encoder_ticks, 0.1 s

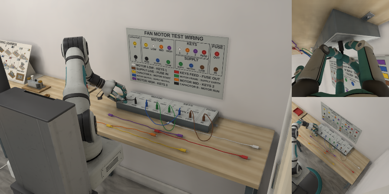R joints -40 50 84 -62 67 104, 659 231 83, 50 -64 -58, 66 -15 73, 0, tips 0 -6 134, 30 -10 148, 4 6 136, -6 5 137, -112 -36 130. Torso joints 604. Base. Camera -489 -626 814, 75 47 -46, 51 -86 -5
1598,2622,3002,1344,2809,3228,0,0,-6,134,30,-10,148,4,6,136,-6,5,137,-112,-36,130,604,0,0,2048

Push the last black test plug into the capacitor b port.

1599,2622,3001,1348,2809,3222,6,0,-13,132,104,-34,136,7,11,133,-7,10,131,-112,-36,129,603,0,0,2048
